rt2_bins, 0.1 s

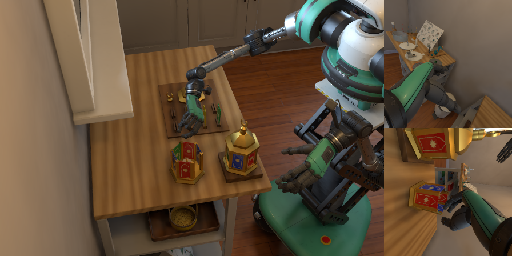R 586 -252 150, 74 6 -67, -10 100 -2, 19, tips 15 30 124, 24 64 126, 6 64 126, -10 41 66, -22 39 59. L 534 217 392, 59 -56 -58, -70 -71 -3, 96, tips 15 12 123, 21 -106 124, 4 -106 125, -13 -107 122, -28 -104 102. Base. Camera 1137 772 1298, -36 -62 -70, -86 50 -1

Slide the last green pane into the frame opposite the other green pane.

0 118 124 129 129 131 105 206 128 128 128 128 128 128 128 128 128 128 128 128 128 128 128 128 128 128 128 128 128 0 128 128 128 128 128 128 128 128 128 128 128 128 128 128 128 128 128 128
